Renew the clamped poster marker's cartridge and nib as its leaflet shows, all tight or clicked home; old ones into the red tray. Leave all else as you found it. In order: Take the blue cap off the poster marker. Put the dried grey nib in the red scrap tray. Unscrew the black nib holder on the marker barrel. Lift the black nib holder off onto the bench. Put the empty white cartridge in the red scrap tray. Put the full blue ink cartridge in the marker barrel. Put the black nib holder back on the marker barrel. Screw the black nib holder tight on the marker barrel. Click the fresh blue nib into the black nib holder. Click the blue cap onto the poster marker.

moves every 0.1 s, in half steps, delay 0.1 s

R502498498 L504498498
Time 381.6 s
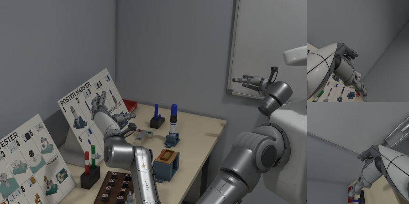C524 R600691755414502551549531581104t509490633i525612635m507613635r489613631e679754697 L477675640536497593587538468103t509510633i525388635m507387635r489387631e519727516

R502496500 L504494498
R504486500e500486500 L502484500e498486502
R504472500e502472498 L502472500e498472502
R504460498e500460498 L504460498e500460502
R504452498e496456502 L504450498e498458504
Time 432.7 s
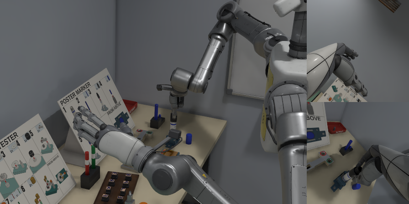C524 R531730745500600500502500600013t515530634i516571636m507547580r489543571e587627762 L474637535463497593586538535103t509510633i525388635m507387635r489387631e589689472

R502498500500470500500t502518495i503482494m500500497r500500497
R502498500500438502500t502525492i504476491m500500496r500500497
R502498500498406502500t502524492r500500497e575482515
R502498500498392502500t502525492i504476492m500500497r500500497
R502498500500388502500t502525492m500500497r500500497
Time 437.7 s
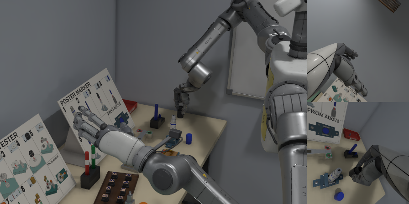C524 R539731756500600500452500588012t515531634i516569635m507549568r489547560e600615763 L474637535463497593586538535103t509510633i525388635m507387635r489387631e589689472

R516584518t500517495
R511572509t500517495
R506558503t500517495
R504540500t500517495e470530494
R502528500t500517495
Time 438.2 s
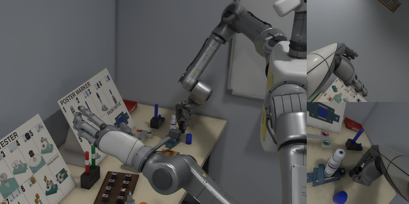C524 R542753761500600500452500588012t515531634i517569635m507549568r489547560e592627763 L474637536463497593586538535103t509510633i525388635m507387635r489387631e589689472

R500516500t500517495
R502508498t500517495
Rt500517495
R502500500t500517495
Rt501517495
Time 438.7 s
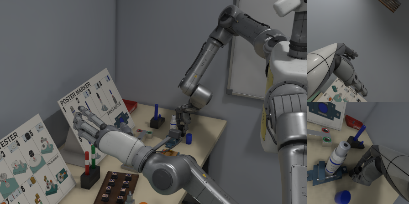C524 R542757761500600500452500588012t515531634i517569635m507549568r489547560e589631763 L474637536463497593586538535103t509510633i525388635m507387635r489387631e589689472

Rt501517495
Rt501517495
Rt501517495
R502498498t501517495
Rt501517495
Rt501517495
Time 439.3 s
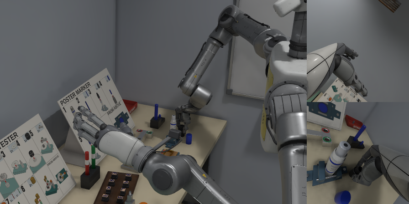C524 R542757761500600500452500588012t515531634i517569635m507549568r489547560e589631763 L474637535463497593586538535103t509510633i525388635m507387635r489387631e589689472

Rt501517495
Rt501517495
Rt501517495
Rt500509498i501491498
Rt500501500i500499500
Rt500499500i500501500
hold
R502496498t500499500i500501500
R502494498
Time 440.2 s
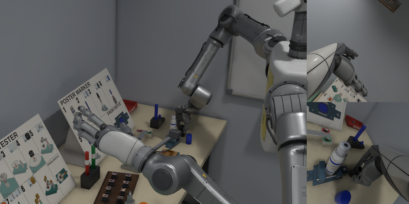C524 R542757761500600500452500588015t515529634i517571636m507549568r489547560e589631763 L474637535463497593586538535103t509510633i525388635m507387635r489387631e589689472

R502486500t499496500i500504500
R502476500t499494500i500507500m500499505r500498505
R502468498t499495500m500499506r500497507
R500462498m500500506r500497507
R502458500500506504500i499501500m499500507r500499506
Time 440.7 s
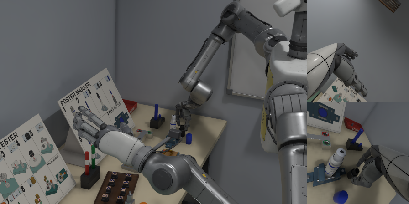C524 R542751761500600500452500588023t514523634i517578636m507547573r489544566e592627763 L474637536463497593586538535103t509510633i525388635m507387635r489387631e589689472

R504454498498516514500m499500506
R508456497497524524500
R507456493497528528500m500500502r500500501
R507458489497528526500
R506458485497528526500
